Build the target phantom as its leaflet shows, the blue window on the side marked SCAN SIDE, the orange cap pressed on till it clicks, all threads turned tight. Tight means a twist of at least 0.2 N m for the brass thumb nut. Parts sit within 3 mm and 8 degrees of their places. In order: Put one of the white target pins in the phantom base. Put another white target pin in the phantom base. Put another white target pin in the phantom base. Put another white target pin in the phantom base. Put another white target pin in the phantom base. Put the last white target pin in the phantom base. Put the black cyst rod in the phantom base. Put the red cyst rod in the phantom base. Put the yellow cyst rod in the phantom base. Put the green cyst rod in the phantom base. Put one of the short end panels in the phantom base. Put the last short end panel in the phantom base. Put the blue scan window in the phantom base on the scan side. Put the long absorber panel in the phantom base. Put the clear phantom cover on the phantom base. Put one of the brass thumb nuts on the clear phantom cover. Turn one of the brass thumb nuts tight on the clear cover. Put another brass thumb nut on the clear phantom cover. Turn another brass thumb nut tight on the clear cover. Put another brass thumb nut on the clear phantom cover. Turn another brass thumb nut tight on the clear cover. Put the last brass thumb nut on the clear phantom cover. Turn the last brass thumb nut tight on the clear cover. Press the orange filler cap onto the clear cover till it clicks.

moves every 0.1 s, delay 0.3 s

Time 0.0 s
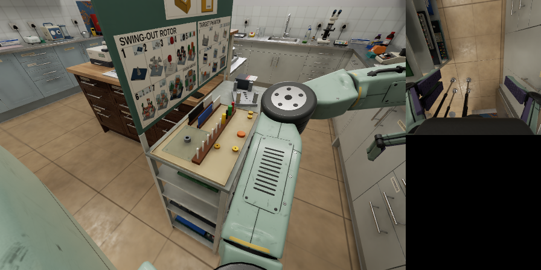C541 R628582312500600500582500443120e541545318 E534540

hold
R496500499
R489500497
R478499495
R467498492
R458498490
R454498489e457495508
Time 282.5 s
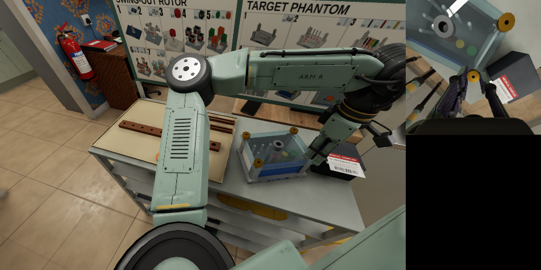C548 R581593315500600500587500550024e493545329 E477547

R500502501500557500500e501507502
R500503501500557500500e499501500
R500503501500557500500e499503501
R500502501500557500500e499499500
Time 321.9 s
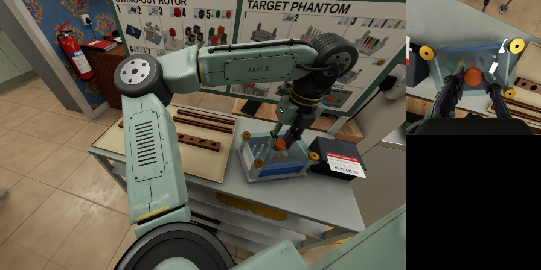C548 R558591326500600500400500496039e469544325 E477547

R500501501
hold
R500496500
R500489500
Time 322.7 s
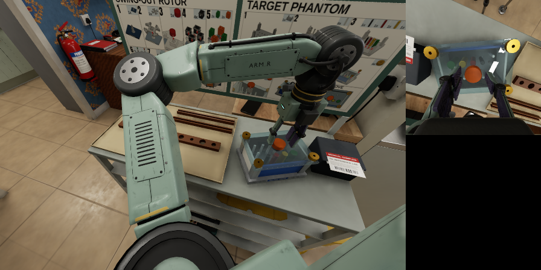C548 R558588326500600500400500496051e469543325 E477547

R500461500e507483493
R500472500e506487494
R500485500
R500494500
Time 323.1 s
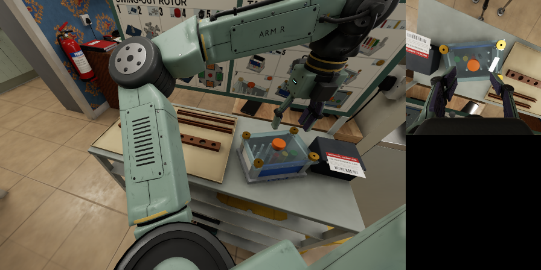C548 R558570326500600500400500496071e471536322 E477547

hold
hold
hold
hold
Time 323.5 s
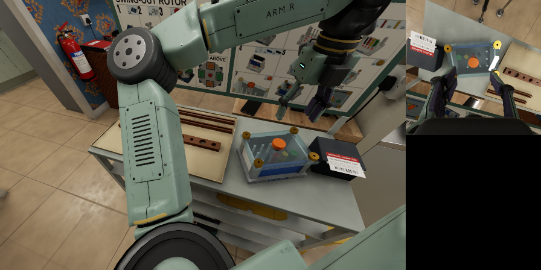C548 R558564326500600500400500496070e473532320 E477547

hold
hold
hold
hold
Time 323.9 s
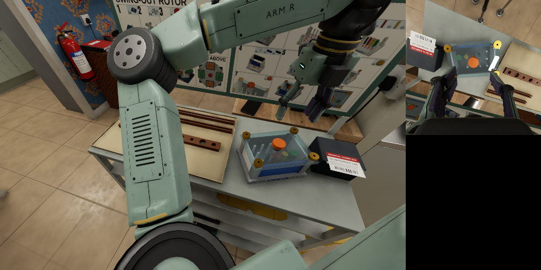C548 R558564326500600500400500496070e473532320 E477547

hold
hold
hold
hold
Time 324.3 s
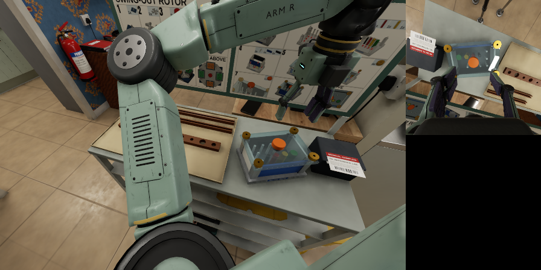C548 R558564326500600500400500496070e473532320 E477547

done
